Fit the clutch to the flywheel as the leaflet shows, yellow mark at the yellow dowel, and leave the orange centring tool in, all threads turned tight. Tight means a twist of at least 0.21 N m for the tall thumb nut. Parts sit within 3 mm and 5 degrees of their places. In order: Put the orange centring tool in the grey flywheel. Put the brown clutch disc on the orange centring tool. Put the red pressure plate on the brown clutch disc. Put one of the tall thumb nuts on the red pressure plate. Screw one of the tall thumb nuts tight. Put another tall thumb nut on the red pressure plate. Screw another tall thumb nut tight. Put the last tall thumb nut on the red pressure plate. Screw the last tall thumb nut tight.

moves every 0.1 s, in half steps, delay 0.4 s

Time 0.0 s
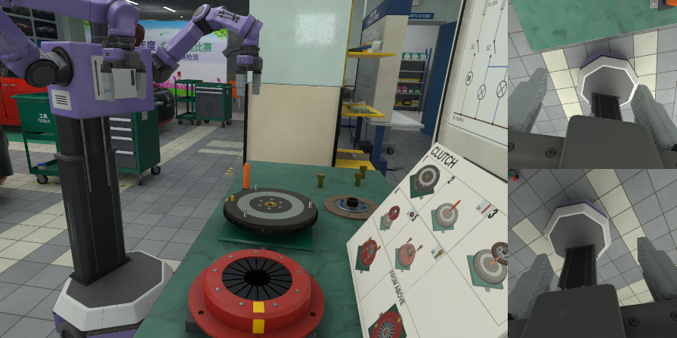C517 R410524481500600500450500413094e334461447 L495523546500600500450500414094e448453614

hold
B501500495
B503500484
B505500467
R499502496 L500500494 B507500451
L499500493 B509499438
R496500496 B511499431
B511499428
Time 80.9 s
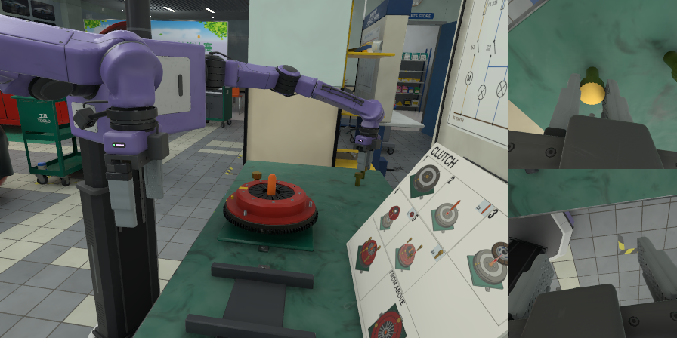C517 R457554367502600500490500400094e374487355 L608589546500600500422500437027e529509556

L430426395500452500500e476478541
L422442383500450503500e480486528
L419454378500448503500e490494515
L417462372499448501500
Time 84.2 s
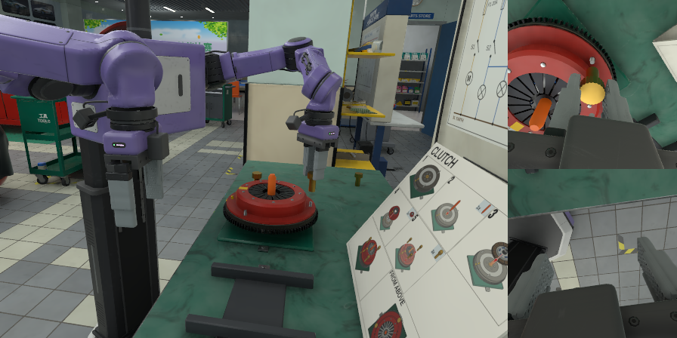C517 R457554367502600500490500400094e374487355 L539562439500600500550500413027e534487520

L499526501
L499524501
L500520500e503516500
L500516500
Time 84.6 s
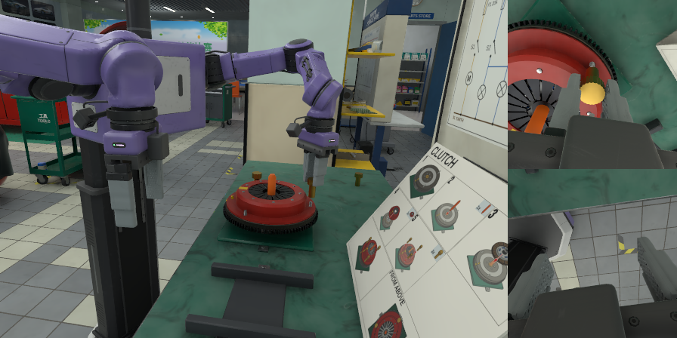C517 R457554367502600500490500400094e374487355 L539567439499600500550501413027e535489520

L500510500
hold
L500502500
hold
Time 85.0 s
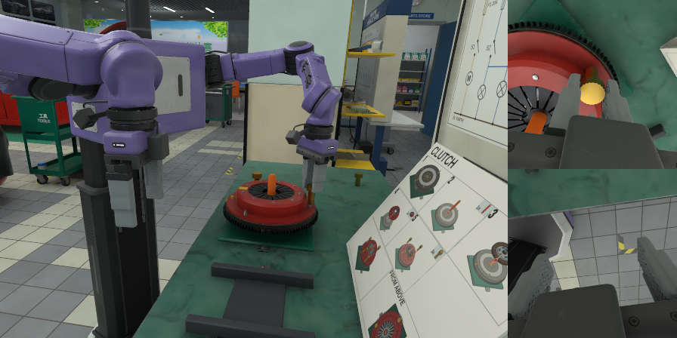C517 R457554367502600500490500400094e374487355 L539571439499600500550501413027e535490519

hold
L500502500499548499504
L500502500500596500500e504524507
L500502500500638500500
L500502500500654500500e506540511
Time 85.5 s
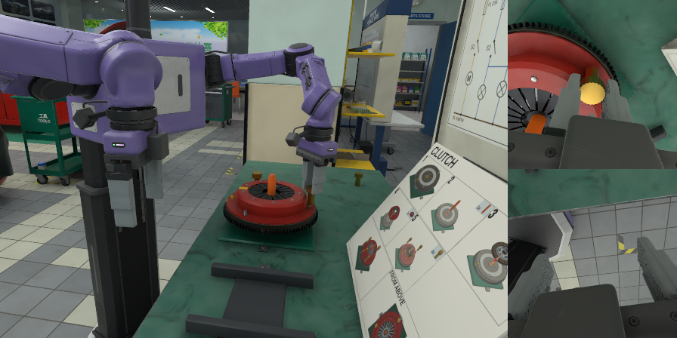C517 R457554367502600500490500400094e374487355 L539571439499600500550501413027e535492519

L500502500500662500500
L500502500500662500500e503538509
L500502500500664500500
L500502500500664500500e503536509
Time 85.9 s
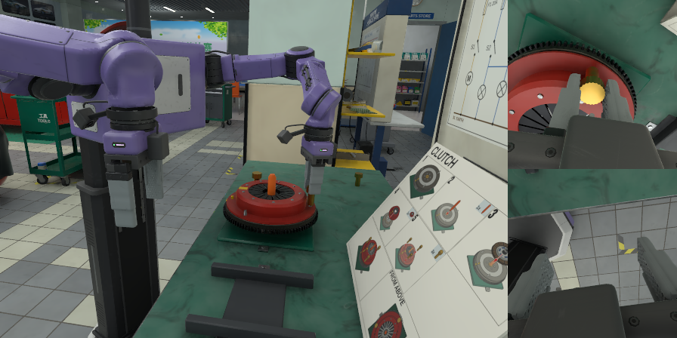C517 R457554367502600500490500400094e374487355 L539571439500600501504501400027e536494519

L501502501500664500500
L501502501500662500500e501534507
L501502501500662500500
L501502501500662500500e499538507
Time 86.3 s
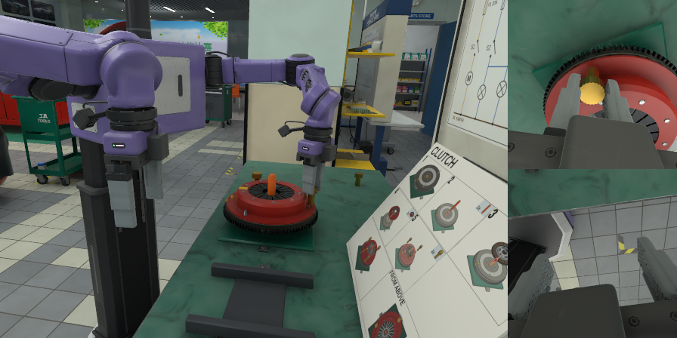C517 R457555367502600500490500400094e374488355 L539572439500600501427501432027e536499521

L501502501500664500500
L501502501500664500500e499532504
L501502501500664500500e499530501
L501502501500662500500e497536503
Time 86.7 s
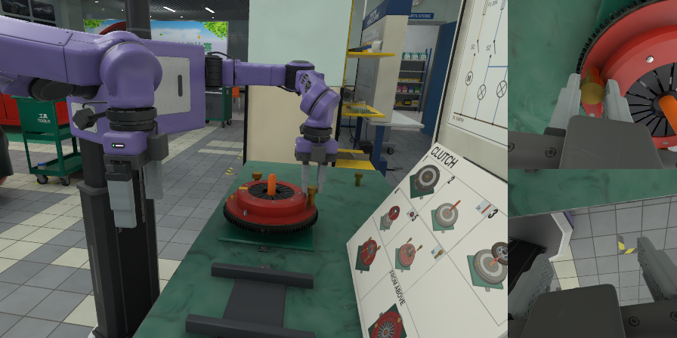C517 R457555367502600500490500400094e374488355 L539572439501600500401501512027e536504522

L501502501500662500500
L503502500500662500500e496532501
L503502500500662500500
L503502500500664500500e496530499
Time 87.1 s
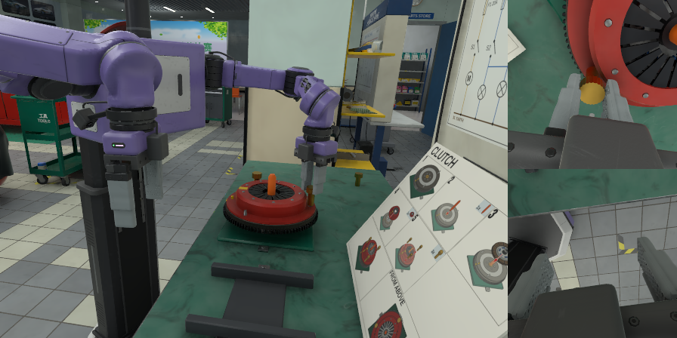C517 R457555367502600500490500400094e374487355 L539572439500600500446500584027e536509522

L503502500500664500500
L503502500500664500500e494530500
L503502500500662500500e493534499
L501502499500654500500
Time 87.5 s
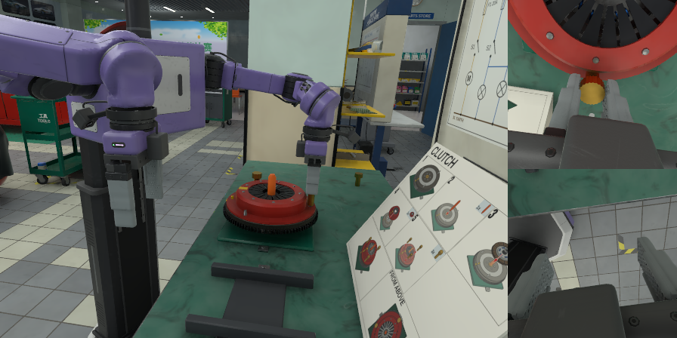C517 R457554367502600500490500400094e374487355 L539572439500600499518501598027e536514523

L501502499500614500500
L501502499499560499512
L501502499499480499500e500500500
L500502500500412500500
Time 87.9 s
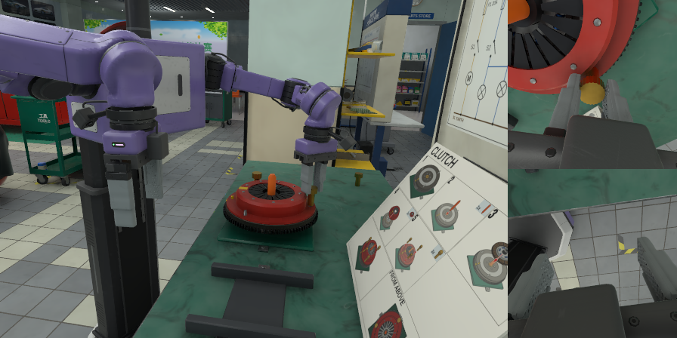C517 R457554367502600500490500400094e374487355 L539572439499600500592501540027e535518523

L500500500500366500500e504480501
L499498501500344500500
L500498500500336500500e506472500
L500500500500334500500
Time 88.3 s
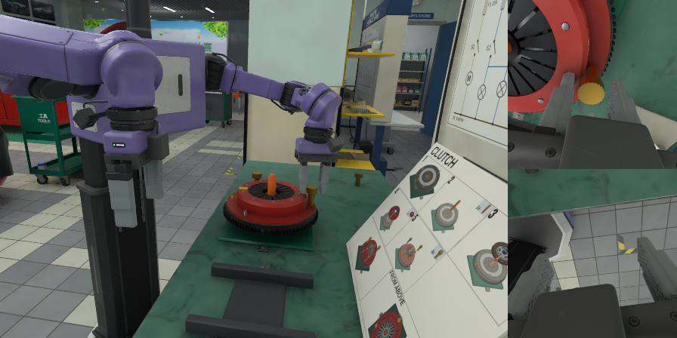C517 R457554367502600500490500400094e374487355 L539572439500600500599500513039e534520523

L500500500500332500500e504474499
L500500500500332500500
L500498500500332500500e503474497
L499500501500332500500
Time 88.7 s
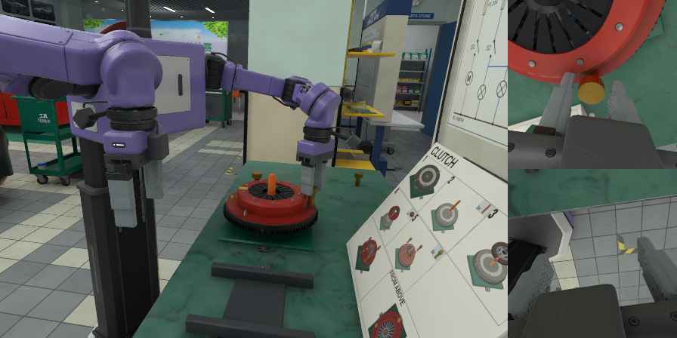C517 R457554367502600500490500400094e374487355 L539572439500600500559500581039e535517523

L500500500500332500500e503470497
L500500500500332500500
L500500500500332500500e501474496
L500498500500332500500
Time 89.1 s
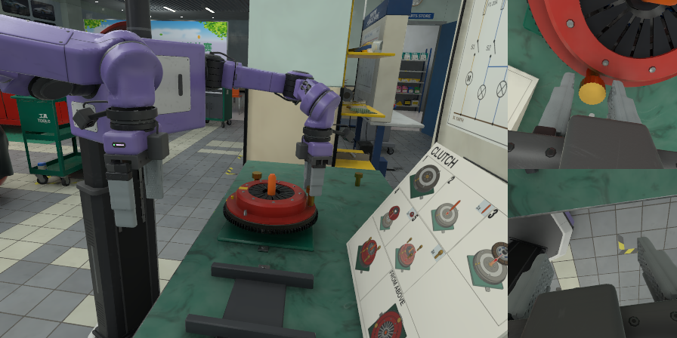C517 R457554367502600500490500400094e374487355 L539572439501600500474500596039e536512523

L500498500500332500500e501472496
L501500501500332500500
L500500500500334500500e500472497
L500500500499334501500
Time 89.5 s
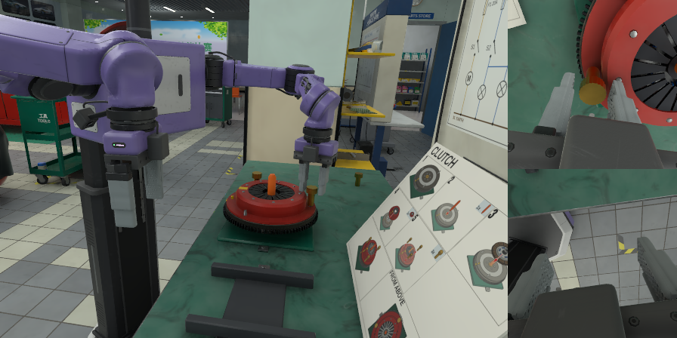C517 R457554367502600500490500400094e374487355 L539572439501600500408501539039e536507522

L499500501499332501500e499470496
L499500501500332500500
L499500501500332500500e497468494
L500498500500332500500
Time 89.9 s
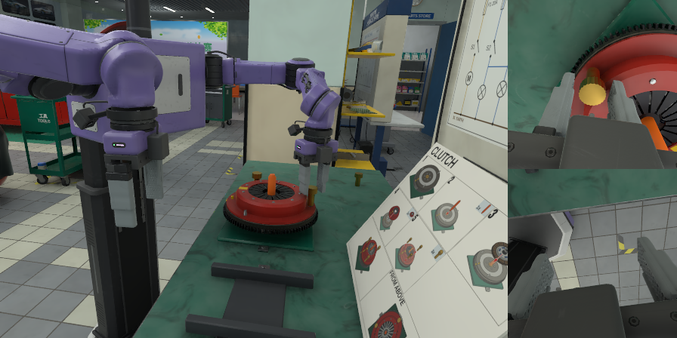C517 R457554367502600500490500400094e374487355 L539572439500600501412501453039e536502521

L500500500500332500500e496468493
L500498500500340500500
L500498500500382500500
L501498501500440500484
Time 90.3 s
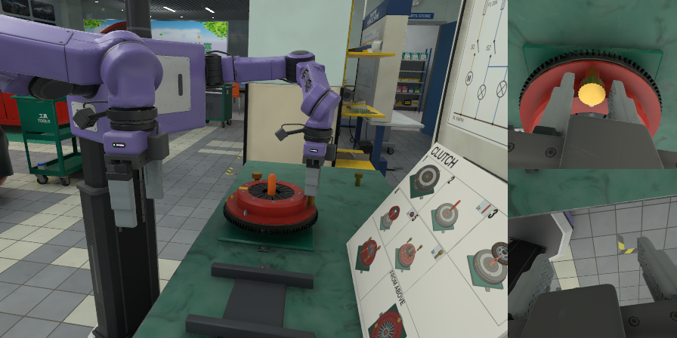C517 R457554367502600500490500400094e374487355 L539572439500600500482500402039e536497520

L500500500500520500500e501508504
L500500500500588500500
L500500500500634500493e506536511
L500500500500656500500
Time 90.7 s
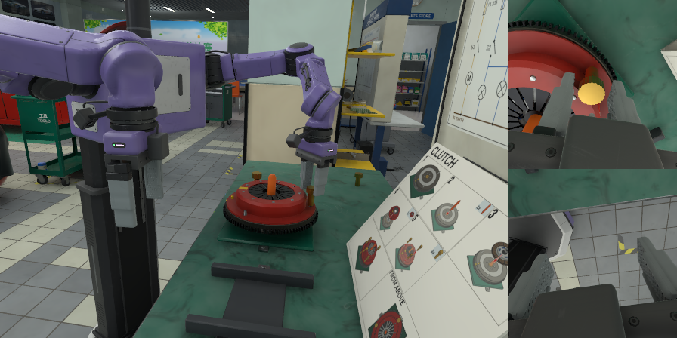C517 R457554367502600500490500400094e374487355 L539572439500600500556500417039e535492519

L500502500500664500500e504538510
L500502500500668500500e504540510
L500502500500668500500
L500502500500668500500e503538509
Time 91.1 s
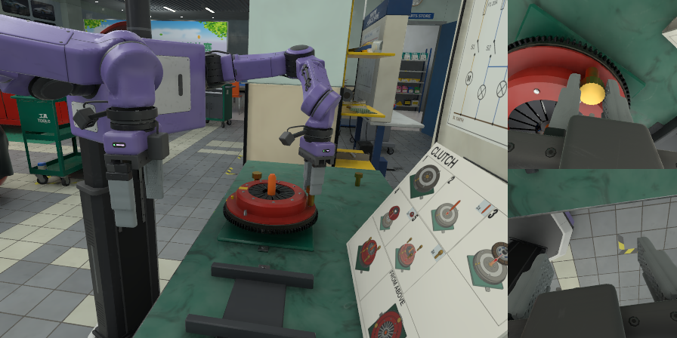C517 R457554367502600500490500400094e374487355 L539572439500600500518500402027e536493519

L501502501500668500500
L501502501500668500500e500536508
L501502501500668500500
L501502501500668500500e500534506
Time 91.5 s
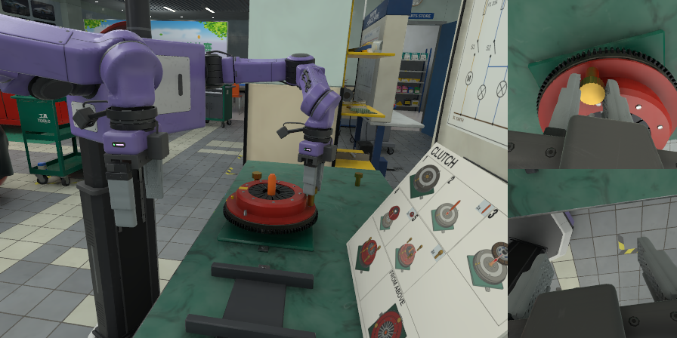C517 R457554367502600500490500400094e374487355 L539572439500600500435500424027e536499521

Re500500500 L501502501500668500500
L501502501500668500500e499534504
L501502501500668500500e497536503
L501502501500668500500
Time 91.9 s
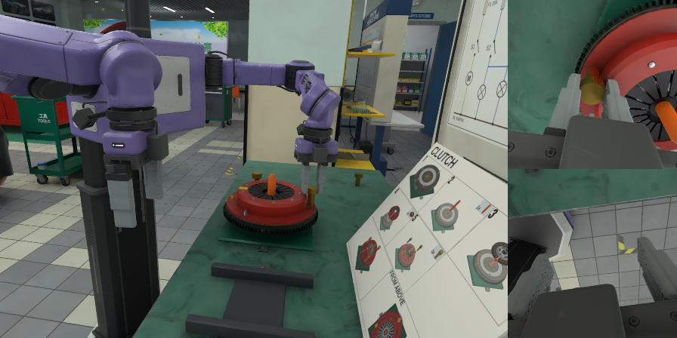C517 R457554367502600500490500400094e374487355 L539572439500600500400500504027e536504522

L501502501500668500500e496536504
L501500501500668500500
L503500500500666500500e496532501
L503500500500668500500
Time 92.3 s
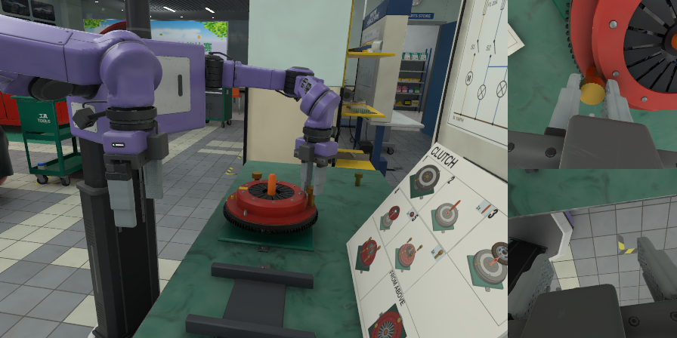C517 R457554367502600500490500400094e374487355 L539572439500600500441500580027e536509522

L503500500500668500500e494534500
L503500500500668500500
L503500500500668500500e493534501
L501500499499660499500
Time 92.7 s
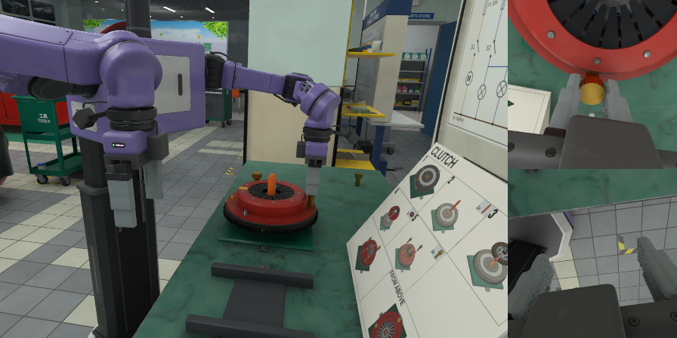C517 R457554367502600500490500400094e374487355 L539572439500600500526500597027e536514523

L501500499499618499500
hold
L501500499500530500500
hold
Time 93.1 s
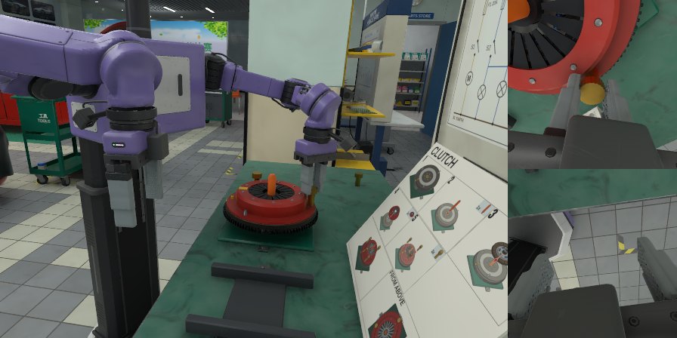C517 R457554367502600500490500400094e374487355 L539572439500600500591500540027e535518523

hold
hold
L501500499500450500512e501496501
L501500499500400500500
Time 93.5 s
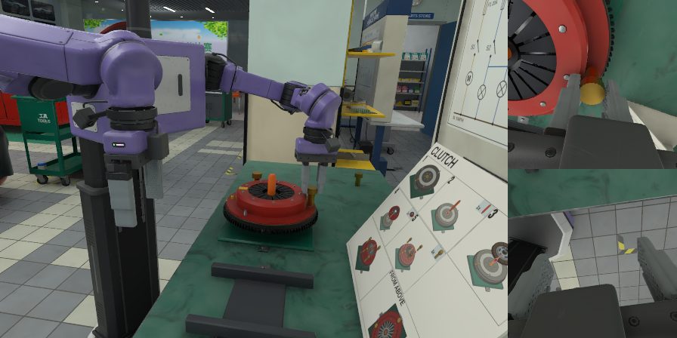C517 R457554367502600500490500400094e374487355 L539572439500600500600500501027e534521523

L500500500500358500500e504480504
L499500501500340500500
L499500501500334500500e506470503
L499500501500332500500e506470500
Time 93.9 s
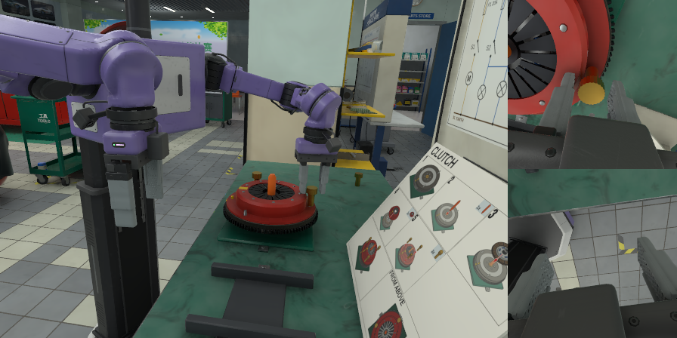C517 R457554367502600500490500400094e374487355 L539572439500600500599500511039e534521523

L500500500500332500500
L500500500500332500500e504470499
L500500500500332500500e503474497
L500500500500332500500
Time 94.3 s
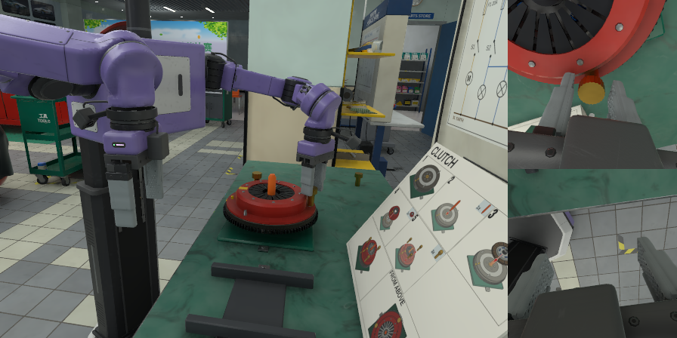C517 R457554367502600500490500400094e374487355 L539572439500600500559500581039e535517523

L500500500500334500500e503470494
L500498500500334500500e503468494
L500500500500332500500e501474496
L500498500500332500500
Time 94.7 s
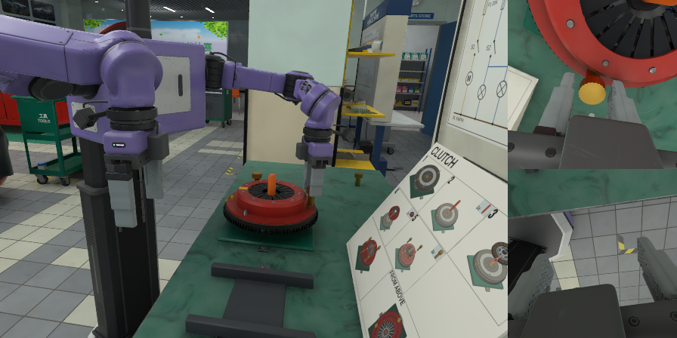C517 R457554367502600500490500400094e374487355 L539572439500600500473500596039e536512523

L500500500500332500500e501470493
L501500501500332500500
L499500501500332500500e500472494
L500498500500332500500
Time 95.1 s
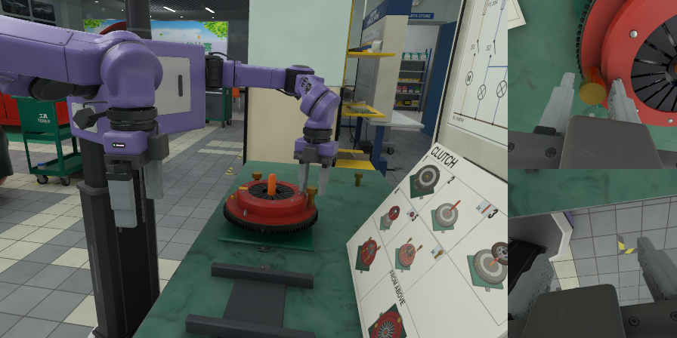C517 R457554367502600500490500400094e374488355 L539572439500600500408500540039e536508522

L499500501499332501500e499470496
L500500500499332501500
L500500500499332501500e497468494
L500498500500334500500
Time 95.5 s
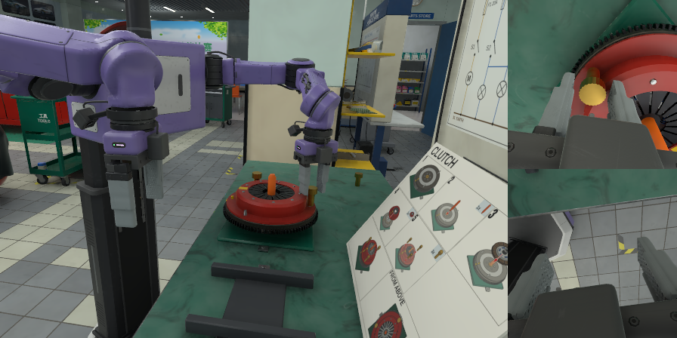C517 R457554367502600500490500400094e374487355 L539572439501600500407501463039e536502521

L500500500500334500500e496468490
L500500500500342500500
L500500500500382500500
L501498501500438500484
